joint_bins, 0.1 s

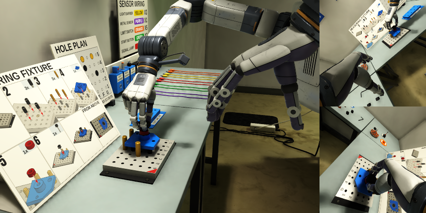R joints 107 29 -119 97 105 -31 -4, 557 -24 99, 0 0 -100, 45 89 0, 28, tips 15 24 124, 24 67 125, 6 68 125, -10 41 57, -22 41 52. L joints 45 102 -26 128 107 -63 4, 396 338 253, 0 0 -100, -87 50 0, 96, tips 15 12 123, 21 -106 124, 4 -106 125, -13 -107 122, -28 -104 102. Torso joints 680. Base. Camera 574 743 415, -7 -94 -33, -100 8 -1

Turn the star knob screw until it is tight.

137 122 117 134 100 134 179 36 128 128 128 128 128 128 128 128 128 128 129 127 128 128 128 128 128 128 128 128 129 128 255 128 128 128 128 128 128 128 128 128 128 128 128 128 128 128 129 128 128 128
